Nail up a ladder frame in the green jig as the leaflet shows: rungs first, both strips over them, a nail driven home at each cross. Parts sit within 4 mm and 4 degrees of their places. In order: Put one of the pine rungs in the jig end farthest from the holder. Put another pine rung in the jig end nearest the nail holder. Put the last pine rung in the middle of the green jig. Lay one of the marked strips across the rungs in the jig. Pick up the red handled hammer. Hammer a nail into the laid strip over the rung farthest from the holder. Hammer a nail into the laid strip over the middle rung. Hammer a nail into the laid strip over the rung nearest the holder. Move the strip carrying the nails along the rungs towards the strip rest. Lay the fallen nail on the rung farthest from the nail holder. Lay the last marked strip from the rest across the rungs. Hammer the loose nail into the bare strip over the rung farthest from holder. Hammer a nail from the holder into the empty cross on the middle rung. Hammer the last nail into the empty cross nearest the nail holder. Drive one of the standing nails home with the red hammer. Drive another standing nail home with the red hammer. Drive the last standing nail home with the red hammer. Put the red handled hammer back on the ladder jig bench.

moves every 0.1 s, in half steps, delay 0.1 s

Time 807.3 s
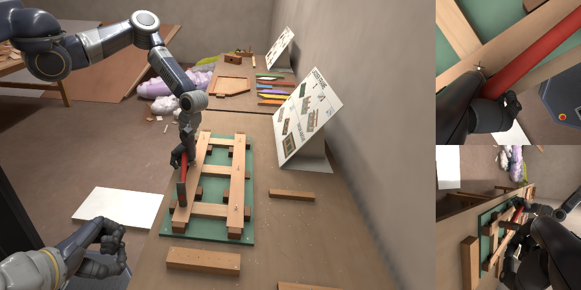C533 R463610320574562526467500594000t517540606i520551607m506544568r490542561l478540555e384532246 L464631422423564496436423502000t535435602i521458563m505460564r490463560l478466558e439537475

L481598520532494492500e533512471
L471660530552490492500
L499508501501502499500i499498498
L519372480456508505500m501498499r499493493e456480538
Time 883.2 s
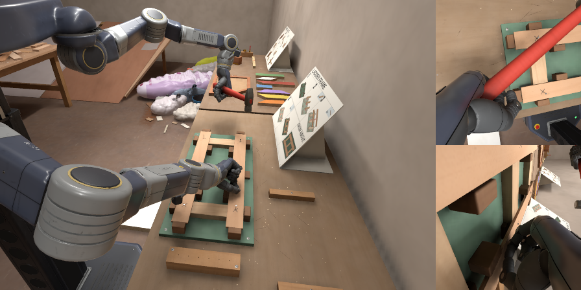C533 R521635396577564506492500600000t517539606i520550606m507544568r490541560l478540555e462561304 L496605494434554448437422498000t535435602i521458564m506460564r490463560l478466557e441538501

hold
L499496499
hold
L493536502510502498500
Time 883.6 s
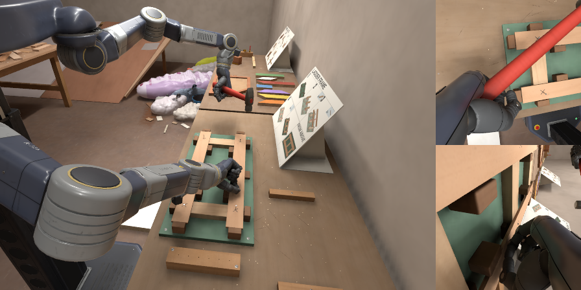C533 R521635396577564506492500600000t517539606i520550606m507544568r490541560l478540555e462561304 L496604494435555448437422497000t535435602i521458564m506460564r490463560l478466557e440537502

L475656518552506506500m499499498e510520496
L464702523568508507500l500493490e525532491
L496514499503502497500r499493492e499504501
L528338480445494489500i500498497e482478507
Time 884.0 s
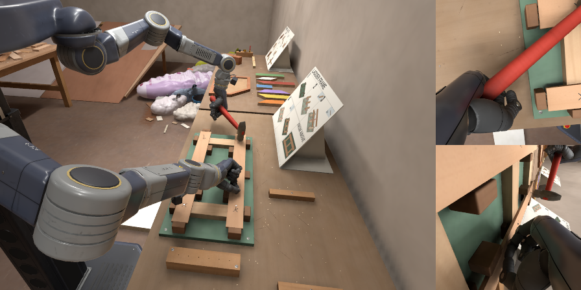C533 R521635396577564506492500600000t517539606i520550606m507544568r490541560l478540555e462561304 L492631498431565468440424476000t535435602i521459563m505460564r490463560l478466558e443541501

L506460497491498495500e494494503
L469652518554508504500e522526491
L486556503516504504500m501498499e508514497
L529346478443494490500e485478505
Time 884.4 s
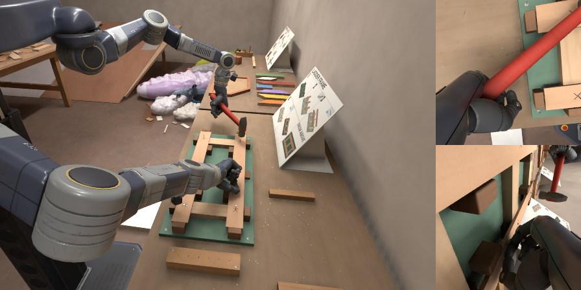C533 R521635396577564506492500600000t517539606i520551607m507544568r490541560l478540555e462561304 L492631498431565468440424475000t535435602i521458563m505460564r490463560l478466557e443541501

L513420495476496493500i500499497
L473634516550506503500m500499498e521526492
L479594508530504506500e510520496
Rt500502499 L525368480453496491500e485486507
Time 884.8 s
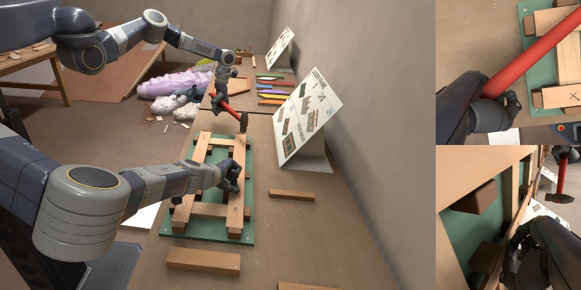C533 R521635396577564506492500600000t517539606i520551607m507544568r490541560l478540555e462561304 L492630498432565467440424476000t535435602i520458563m506459564r490463560l478466557e442541501

L518388490464496491500m500500498r499493493e487478505
L479600510535506501500i500499497e515514493
L472624512540506508500
L517412485469498495500e492490503
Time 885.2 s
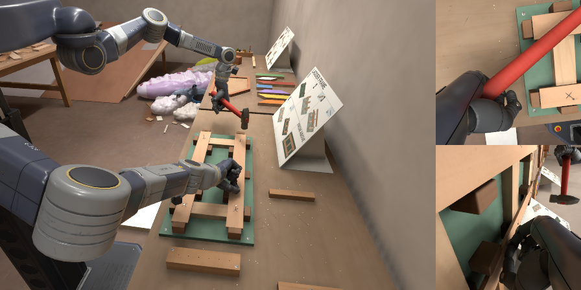C533 R521635396577564506492500600000t517539606i520551607m507544568r490541560l478540555e462561304 L493627497432565465439424478000t535435602i520458563m506460564r490463560l478466557e442540501

L521364487456494491500m500499498
L489550506520504500500e510508496
L469642515547506506500e524528492
L505464491483500498500e496500502
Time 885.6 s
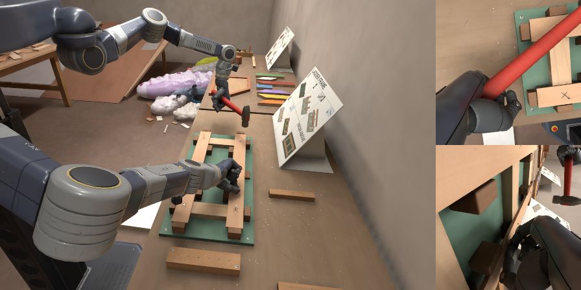C533 R521635396577564506492500600000t517539606i520551607m507544568r490541560l478540555e462561304 L494624497433564463438424481000t535435602i520458564m506460564r490463560l478466557e442539501

L525348482449494493500e483480506
L499504499506500497500l499493491e506502500
L469650515552506506500i500499496e522526491
L494510497501502501500e504504498
